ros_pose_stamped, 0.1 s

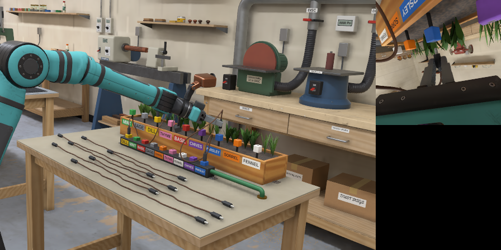R 962 -278 170, 64 -68 -35, 73 68 0, 13. Camera -398 -1068 505, 81 55 -22, 57 -82 6
pose: {position: {x: 0.9618, y: -0.2778, z: 0.1698}, orientation: {x: 0.326, y: 0.753, z: -0.228, w: 0.525}}
gripper: {position: 0.0125}

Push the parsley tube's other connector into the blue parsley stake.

pose: {position: {x: 0.9617, y: -0.2761, z: 0.1647}, orientation: {x: 0.326, y: 0.753, z: -0.228, w: 0.525}}
gripper: {position: 0.0000}
